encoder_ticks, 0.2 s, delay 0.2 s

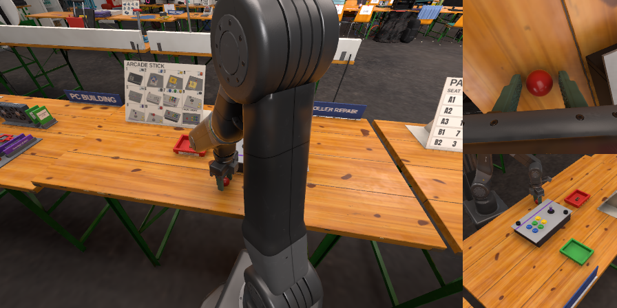R joints -57 23 109 0 48 -29, 312 266 14, 0 0 -100, 100 -6 0, 50. Torso joints 380. Base. Camera -95 39 568, 67 33 -67, 45 -90 0
1402,2313,3283,2046,2595,1714,50,380,0,0,2048

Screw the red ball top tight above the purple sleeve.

1402,2313,3283,2045,2596,1714,25,380,0,0,2048
